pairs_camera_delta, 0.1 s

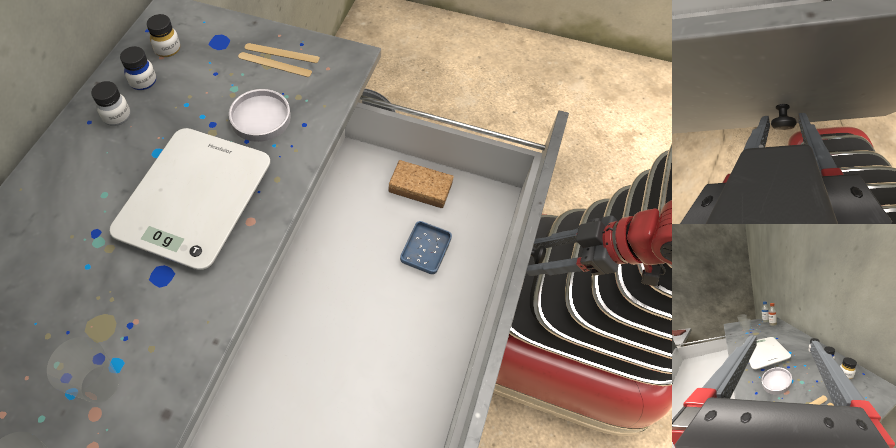R -41 -383 891, -76 60 -25, -63 -60 50, 80. L 335 55 1028, -59 19 78, 37 -80 48, 42. Camera 983, -3 -52 -85

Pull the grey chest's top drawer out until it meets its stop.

R: position x=+2 y=-1 z=-1 rotation rx=+0.0 ry=-0.1 rz=+0.1 | L: position x=+3 y=+0 z=-1 rotation rx=+0.0 ry=+0.1 rz=+0.0 grip=+14
